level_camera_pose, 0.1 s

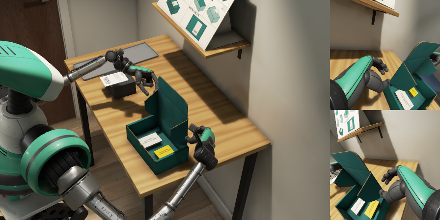R 118 1088 1089, -53 57 63, 74 -5 67, 23, tips 14 29 123, 23 67 125, 6 66 124, -10 41 60, -21 40 54. L -38 1088 1340, 34 58 -74, -92 5 -38, 20, tips 14 -30 123, 23 -66 125, 5 -65 124, -10 -42 59, -22 -41 53. Base. Camera 1255, 1 66 75, 100 -2 0
R530772522447557563574495567023t500500500i500500500m500500500r500500500l500500500 L491772585534558426408505462020t500500500i500500500m500500500r500500500l500500500 B500500500

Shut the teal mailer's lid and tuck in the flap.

R533772515447558562572491569011t501503501i501490500m500491501r500499506l500499505 L486770591535560428408506461024t501504501i501501500m501498501r500501505l501501504
